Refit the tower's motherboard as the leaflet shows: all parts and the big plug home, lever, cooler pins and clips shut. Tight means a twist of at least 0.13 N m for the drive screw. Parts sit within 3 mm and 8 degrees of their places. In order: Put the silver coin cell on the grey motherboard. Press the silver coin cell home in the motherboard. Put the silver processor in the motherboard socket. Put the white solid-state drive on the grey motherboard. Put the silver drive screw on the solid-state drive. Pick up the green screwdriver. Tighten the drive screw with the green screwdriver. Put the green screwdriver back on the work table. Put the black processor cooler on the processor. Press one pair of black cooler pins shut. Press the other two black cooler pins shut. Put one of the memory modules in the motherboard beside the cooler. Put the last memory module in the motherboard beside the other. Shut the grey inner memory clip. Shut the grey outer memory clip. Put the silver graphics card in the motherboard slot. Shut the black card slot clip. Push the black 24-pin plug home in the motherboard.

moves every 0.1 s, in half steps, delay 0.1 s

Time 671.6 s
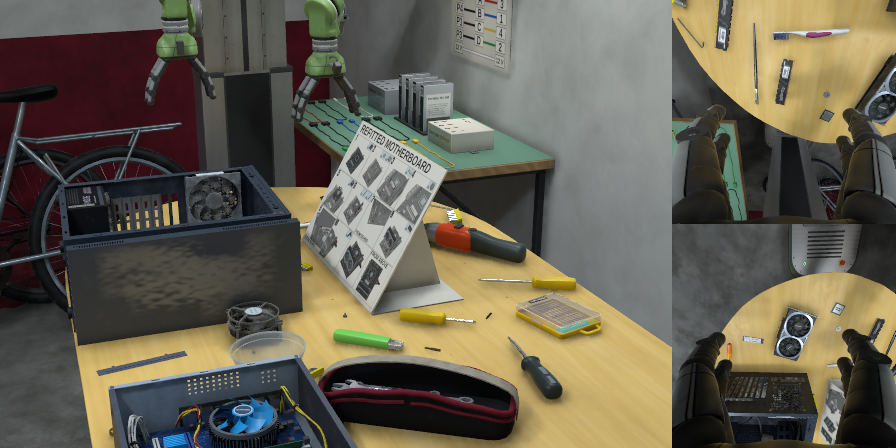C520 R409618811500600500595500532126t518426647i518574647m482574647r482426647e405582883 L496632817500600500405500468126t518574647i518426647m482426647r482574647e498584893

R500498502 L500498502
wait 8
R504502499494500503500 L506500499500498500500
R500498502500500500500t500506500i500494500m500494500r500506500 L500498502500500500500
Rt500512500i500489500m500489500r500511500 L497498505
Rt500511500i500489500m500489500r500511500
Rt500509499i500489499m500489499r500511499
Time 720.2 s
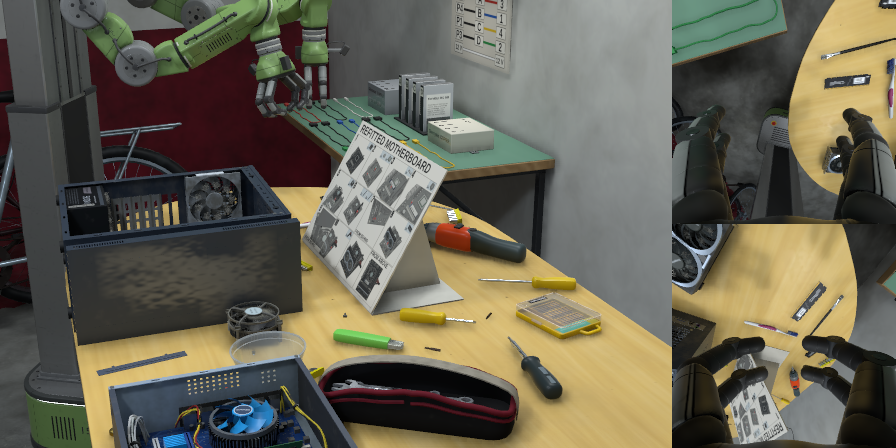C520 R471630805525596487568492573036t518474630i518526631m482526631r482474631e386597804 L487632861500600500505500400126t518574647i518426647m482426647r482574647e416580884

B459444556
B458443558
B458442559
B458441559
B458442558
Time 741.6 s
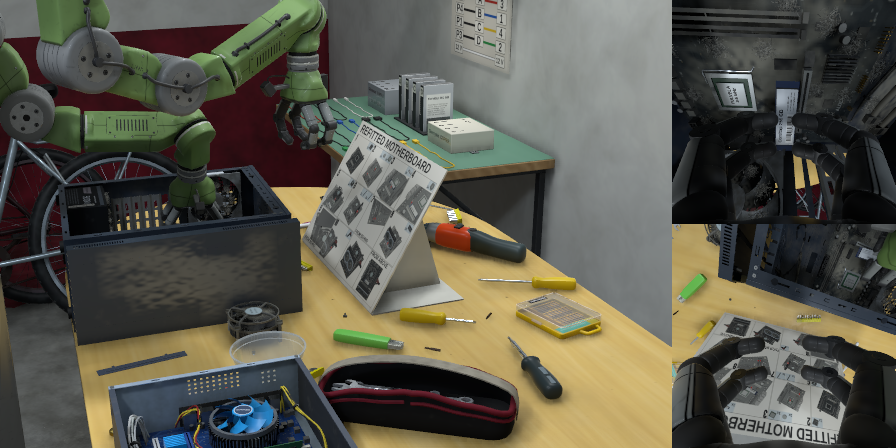C520 R485620694500600499442500582036t518474630i518526631m482526631r482474631e430578644 L424676724492596526404499472012t518515630i518486630m482485631r482517631e355599690

hold
L498498500502500498500
hold
hold
hold
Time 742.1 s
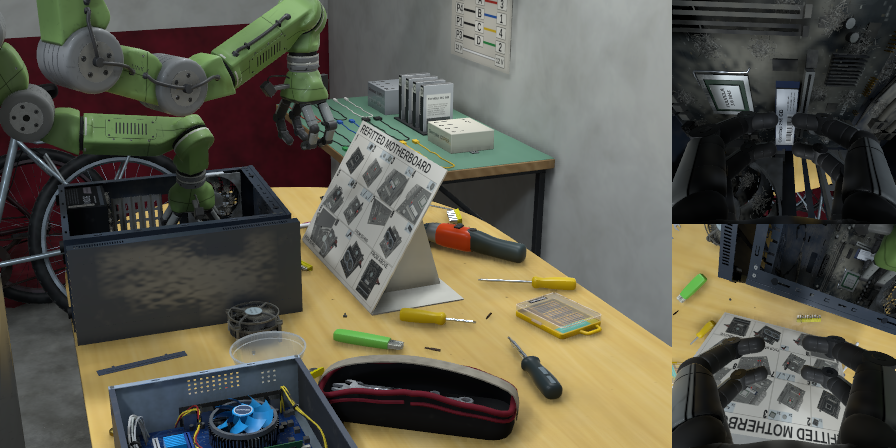C520 R485620694500600499442500582036t518474630i518526631m482526631r482474631e430578644 L423678724493596527404500472012t518515630i518486630m482485631r482517631e355600690

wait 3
L498500498
hold
R496498501
hold
hold
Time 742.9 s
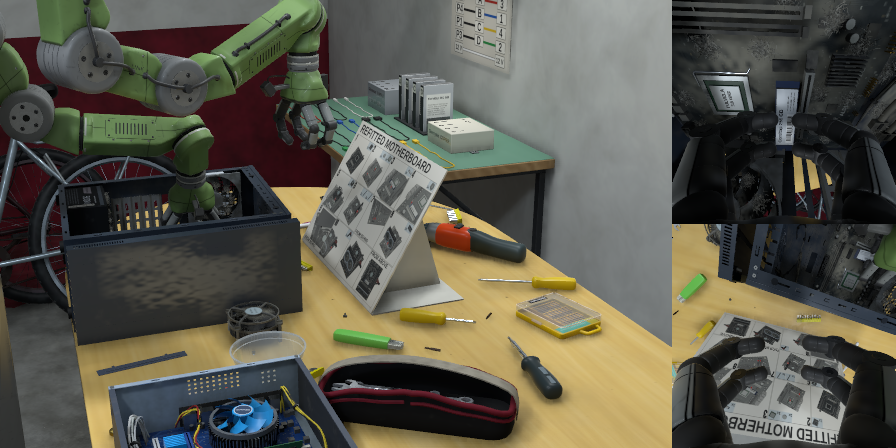C520 R485620694500600499442500582036t518474630i518526631m482526631r482474631e430578644 L423678724493596527404500472012t518515630i518486630m482485631r482517631e355600690

hold
L502502498500498500500
L505506495
L503504493
L499502494
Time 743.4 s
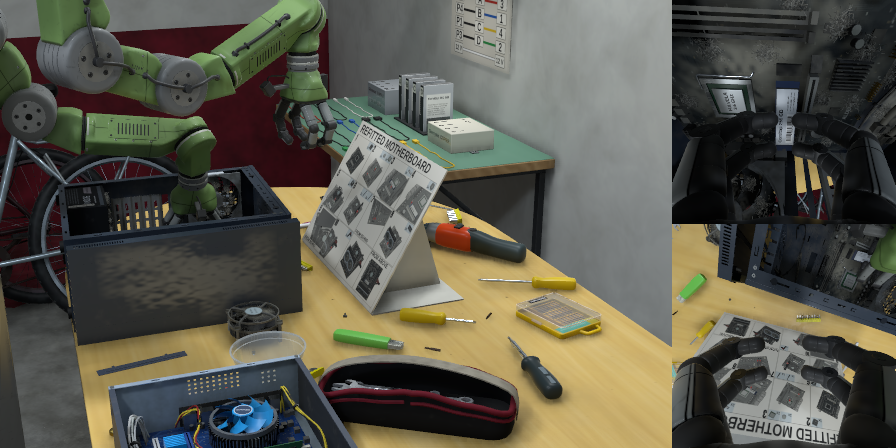C520 R485620694500600499442500582036t518474630i518526631m482526631r482474631e430578644 L424679723492596527404500471012t518515630i518486630m482485631r482517631e356599690

L497500496
L497500496
hold
R496498499 L500500498
L500500498
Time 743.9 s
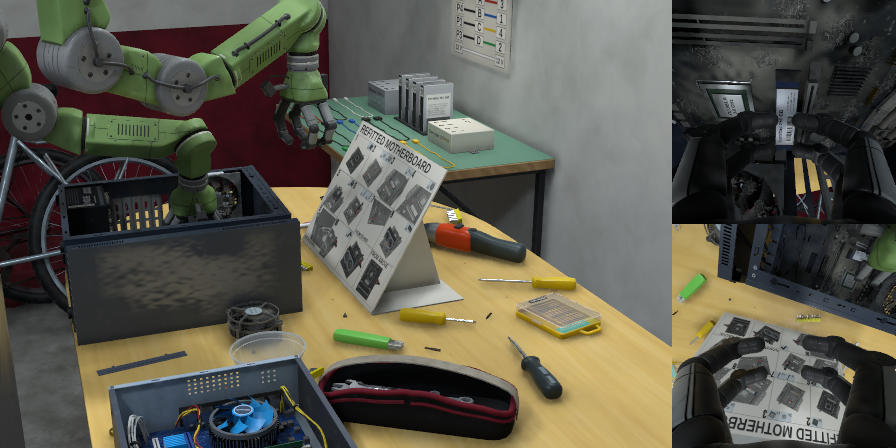C520 R485620694500600499442500582036t518474630i518526631m482526631r482474631e430578644 L425679722492596527404500472012t518515630i518486630m482485631r482517631e356599689

hold
L497498496
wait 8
L498498498
L496498501
L496498503
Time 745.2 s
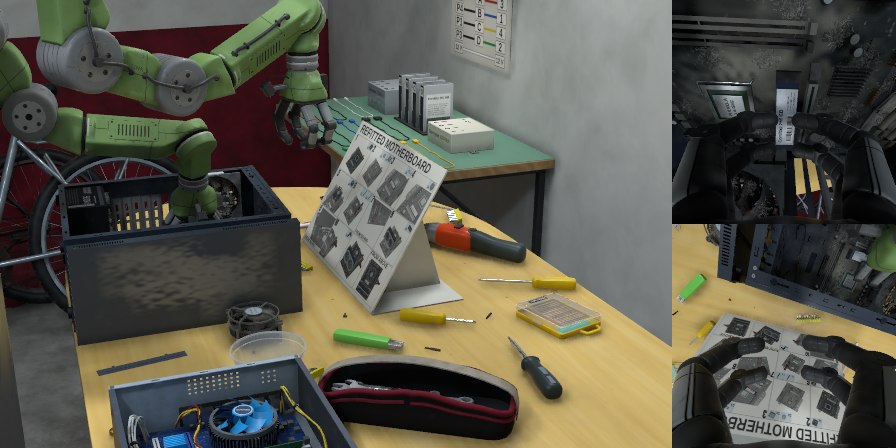C520 R485620694500600499442500582036t518474630i518526631m482526631r482474631e430579644 L425680722492596527404500472012t518515630i518486630m482485631r482517631e356599689

L497498505
hold
L498498500
hold
L498498498
L497498496
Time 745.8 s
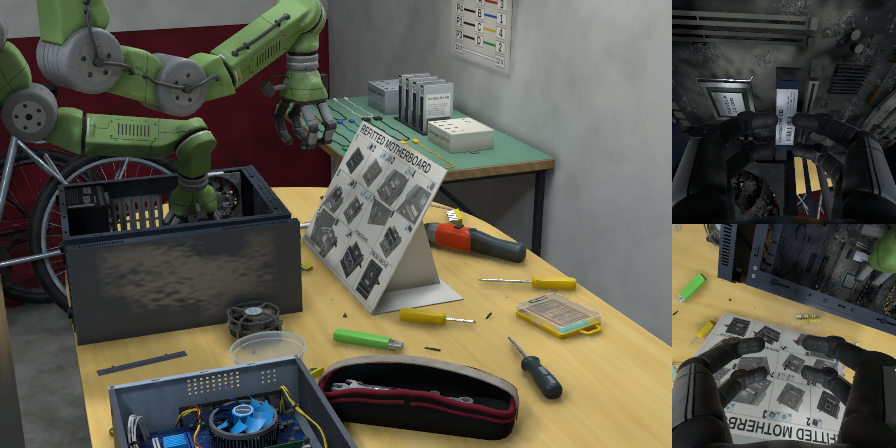C520 R485620694500600499442500582036t518474630i518526631m482526631r482474631e430579644 L425679723492596527404500472012t518515630i518486630m482485631r482517631e356599689

hold
L500498498
L500500498
hold
hold
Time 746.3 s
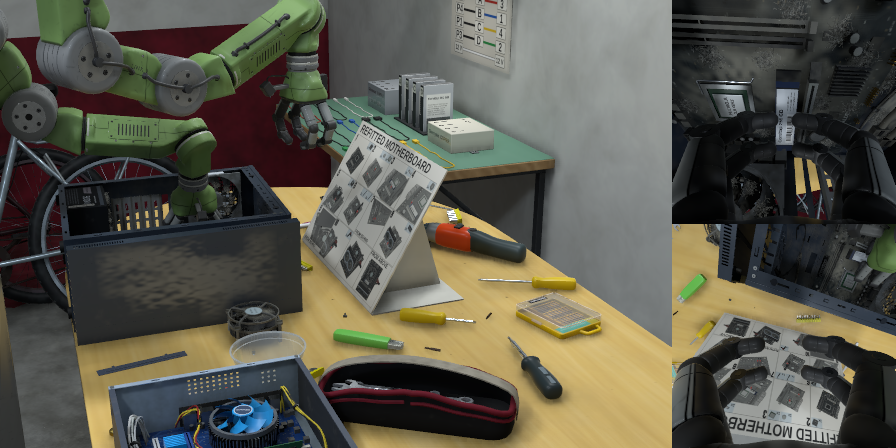C520 R485620694500600499442500582036t518474630i518526631m482526631r482474631e430579644 L425679722492596527404500472012t518515630i518486630m482485631r482517631e356599689

L497498496
hold
L499500496
hold
hold
L497498496
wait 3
L498498498
L496498501
L496498503
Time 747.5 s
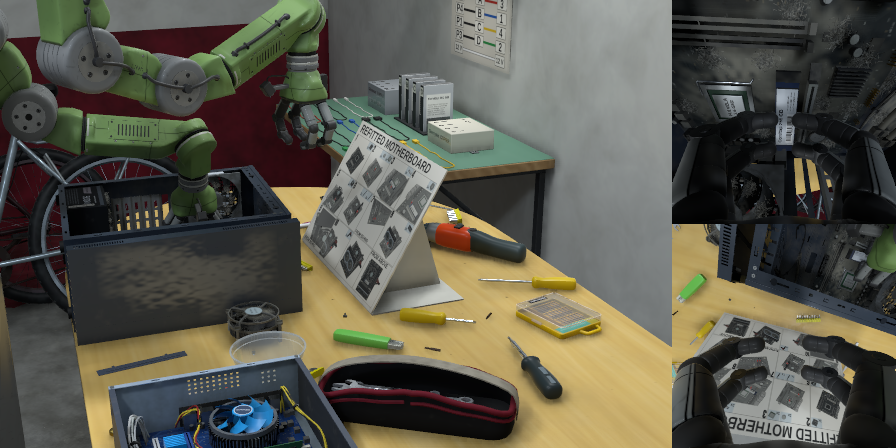C520 R485620694500600499442500582036t518474630i518526631m482526631r482474631e430579644 L425679722492596527404500472012t518515630i518486630m482485631r482517631e356599689

L497496505
L498498502
hold
hold
L498500498
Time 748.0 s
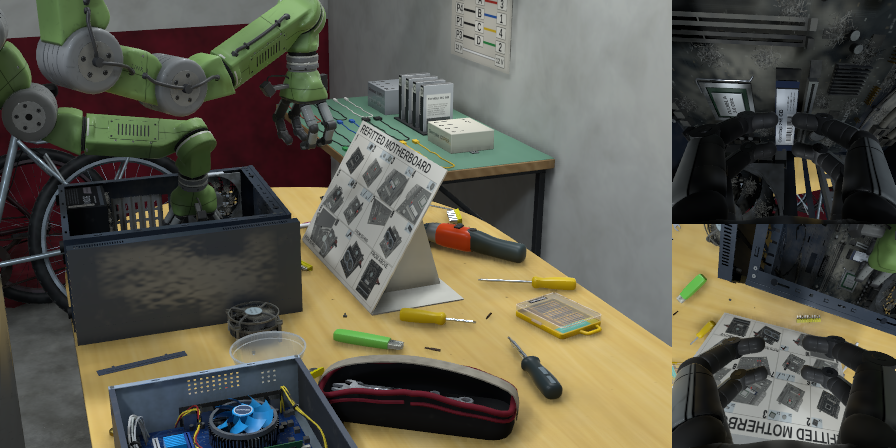C520 R485620694500600499442500582036t518474630i518526631m482526631r482474631e430579644 L425679723492596527404500472012t518515630i518486630m482485631r482517631e356599689

hold
hold
L498498498
L499500496
hold
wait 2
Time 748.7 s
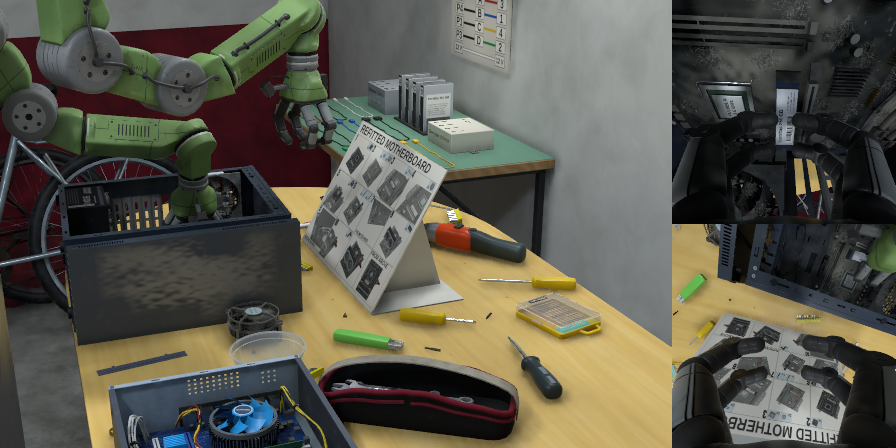C520 R485620694500600499442500582036t518474630i518526631m482526631r482474631e430579644 L425680722492596527404500472012t518515630i518486630m482485631r482517631e357599689

L497498496
hold
L499500496
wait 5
L498498498
L496498501
L496498503
L497498505
L497494507
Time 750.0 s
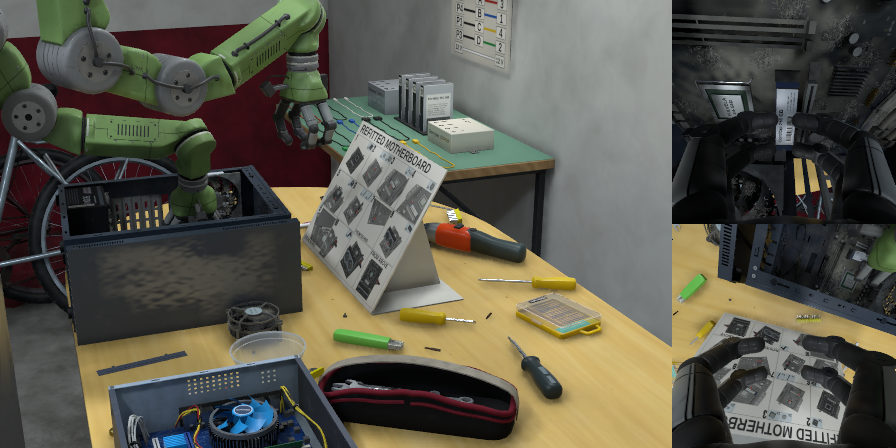C520 R485620694500600499442500582036t518474630i518526631m482526631r482474631e430579644 L424680722492596527404500472012t518515630i518486630m482485631r482517631e356599689

L497492507
L497492507
L497494505
L496496503500498500500
hold
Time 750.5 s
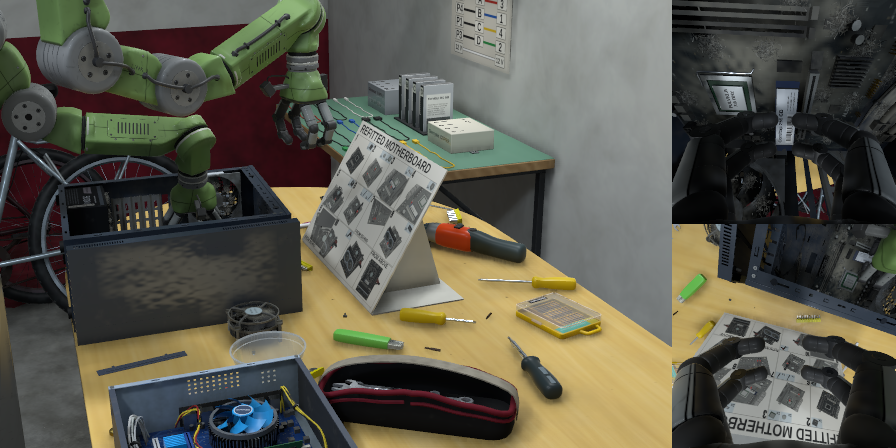C520 R485620694500600499442500582036t518474630i518526631m482526631r482474631e430578644 L424678724492596527404500472012t518515630i518486630m482485631r482517631e356599690

hold
L498498498
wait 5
L498498500
hold
hold
L497502496498500502500
L499504494499500504500
L501504494
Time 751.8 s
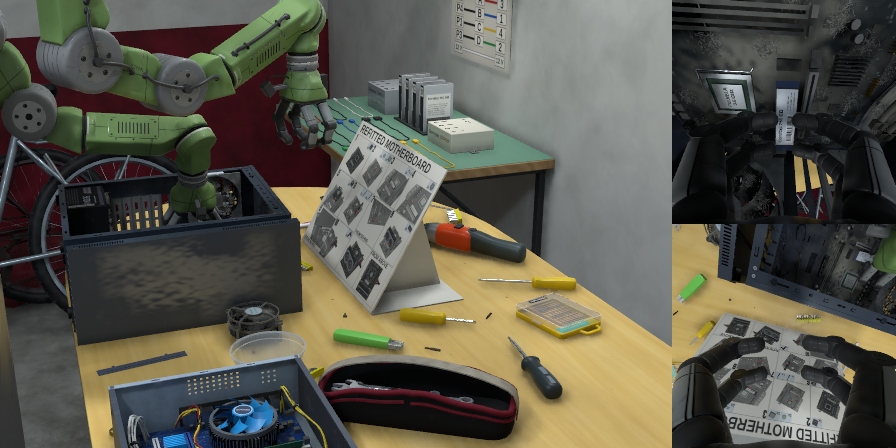C520 R485620694500600499442500582036t518474630i518526631m482526631r482474631e430579644 L424678724491596526404499471012t518515630i518486630m482485631r482517631e356599690

L501502494
hold
L497500496
hold
hold
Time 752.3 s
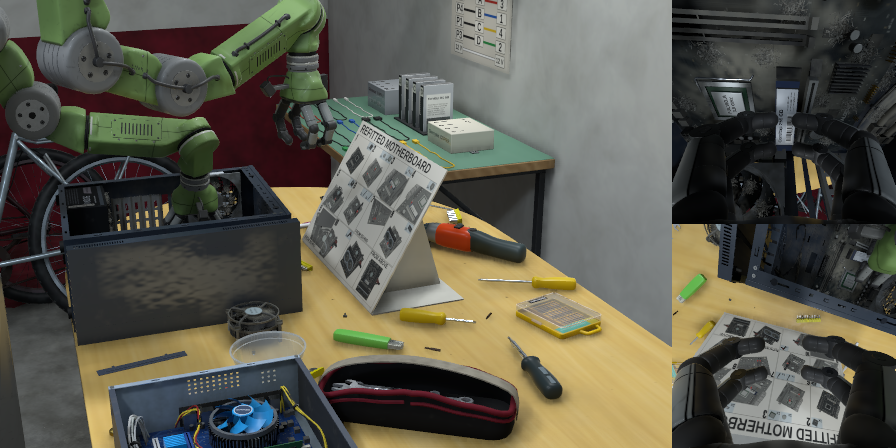C520 R485620694500600499442500582036t518474630i518526631m482526631r482474631e430579644 L424679723490596526404498471012t518515630i518486630m482485631r482517631e358598690

hold
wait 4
L498498500498498500500
hold
L500498500
L500500498500500502500
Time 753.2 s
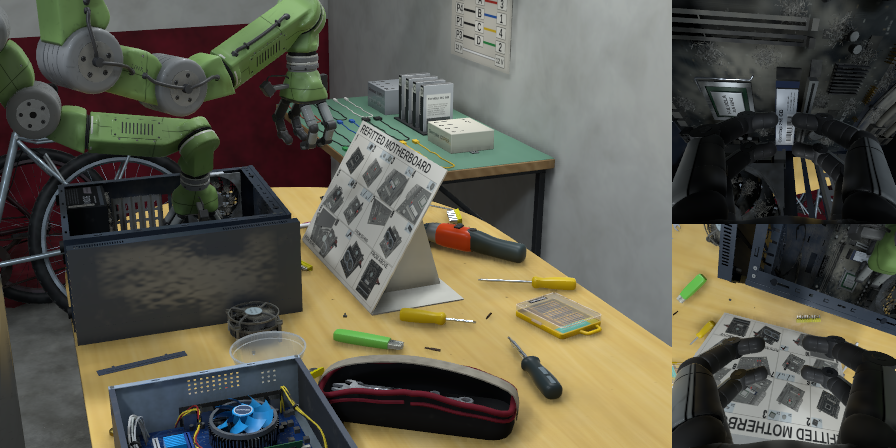C520 R485620694500600499442500582036t518474630i518526631m482526631r482474631e430579644 L424679723490596525405498470012t518515630i518486630m482485631r482517631e358598690

hold
hold
L498498498
L497498496
hold
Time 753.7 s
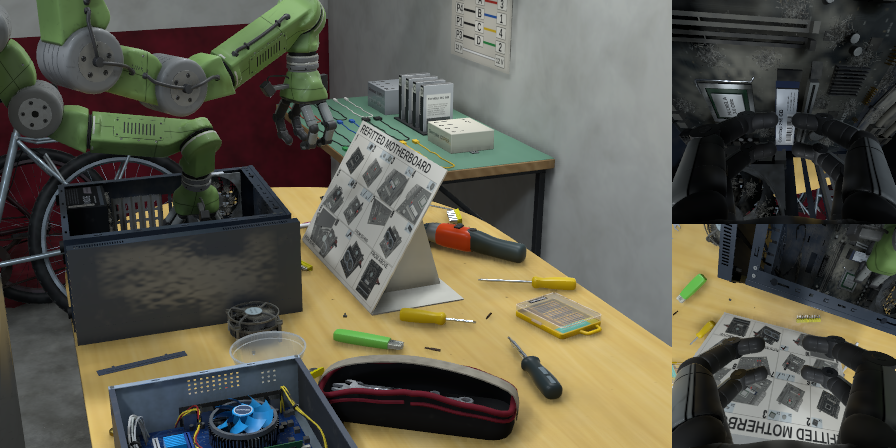C520 R485620694500600499442500582036t518474630i518526631m482526631r482474631e430579644 L425679722489596525405497470012t518515630i518486630m482485631r482517631e359598690

hold
L497500496
hold
hold
L499500496
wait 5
L498498498
hold
L498498500
L496498503
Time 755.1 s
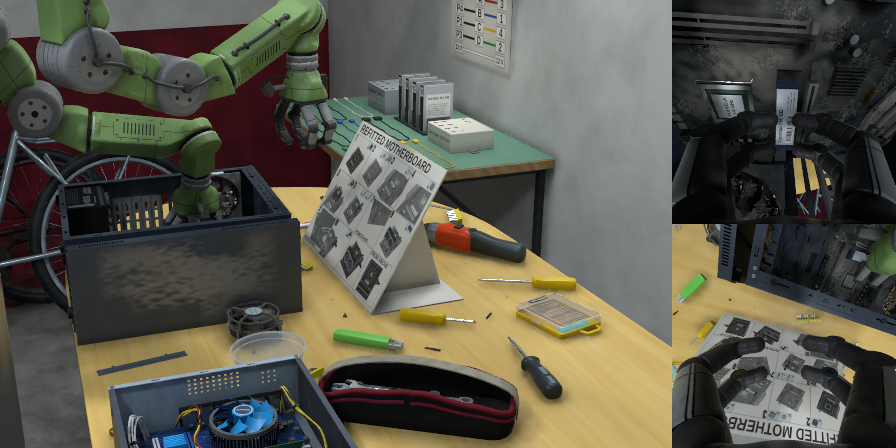C520 R485620694500600499442500582036t518474630i518526631m482526631r482474631e430579644 L425679722489596525405497470012t518515630i518486630m482485631r482517631e359598690

hold
L496498501
hold
hold
hold
hold
L498498498
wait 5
L498500498
hold
L500498498
L500498498
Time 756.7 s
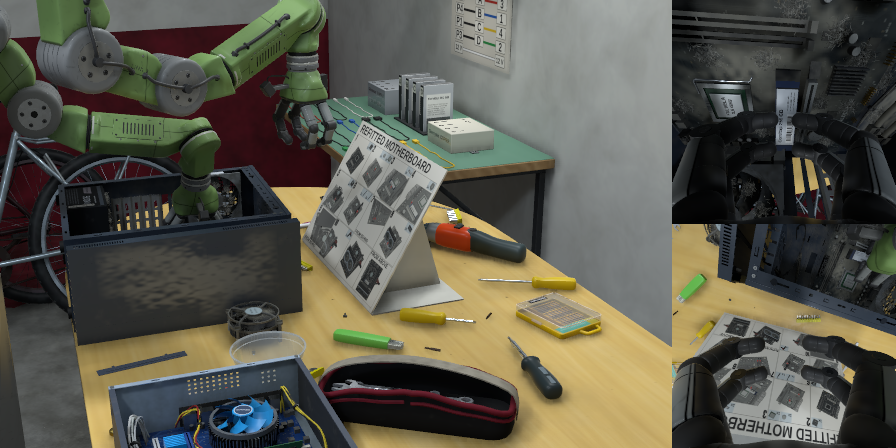C520 R485620694500600499442500582036t518474630i518526631m482526631r482474631e430579644 L424679722489596525405497470012t518515630i518486630m482485631r482517631e359598690

hold
L497500496
hold
hold
hold
L499498494
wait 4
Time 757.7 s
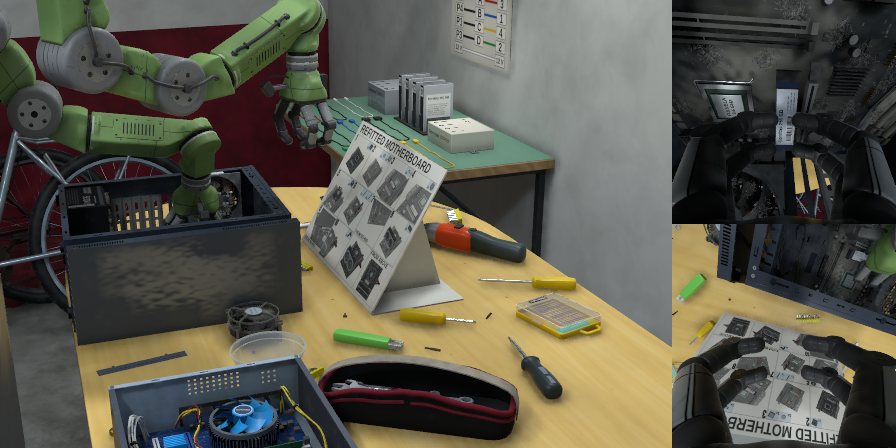C520 R485620694500600499442500582036t518474630i518526631m482526631r482474631e430579644 L425679722489596526405497470012t518515630i518486630m482485631r482517631e359598690

hold
L498498498
hold
L498498500
L496498501
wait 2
L498500500
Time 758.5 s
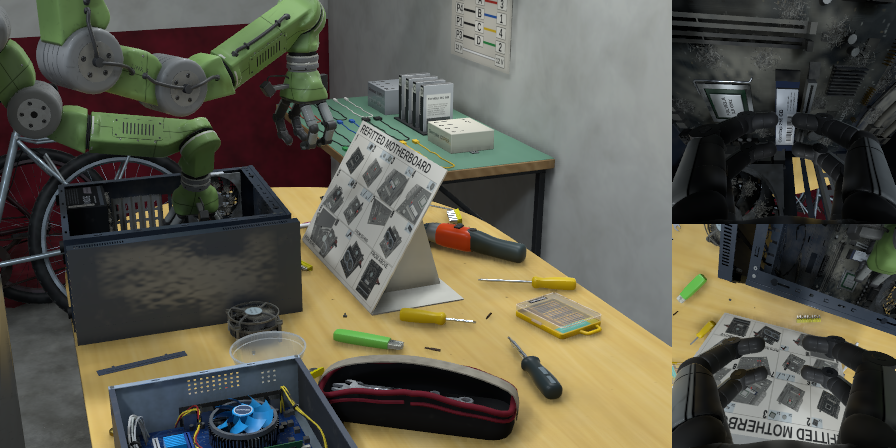C520 R485620694500600499442500582036t518474630i518526631m482526631r482474631e430579644 L424679722489596525405497470012t518515630i518486630m482485631r482517631e359598690

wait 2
L498498498
hold
L500500498
L500500498
hold
L498498498
hold
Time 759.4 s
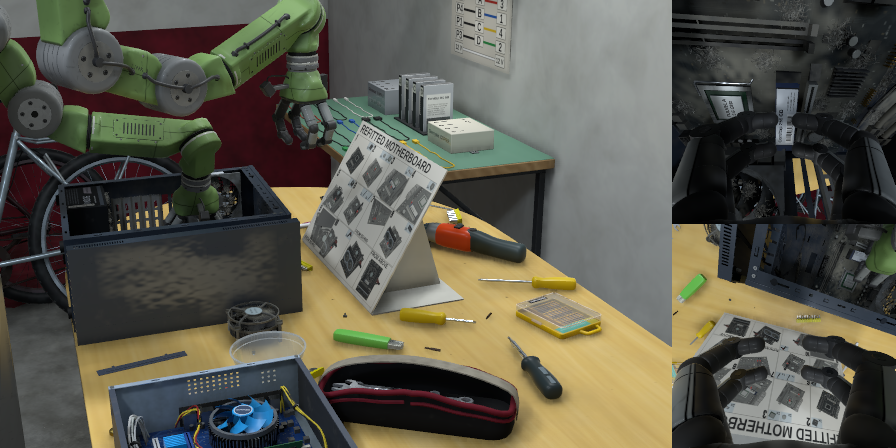C520 R485620694500600499442500582036t518474630i518526631m482526631r482474631e430579644 L425680722489596525405497470012t518515630i518486630m482485631r482517631e359598690

L498498498
L497498496
hold
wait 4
L498500500498500498500
L500500500493500497500
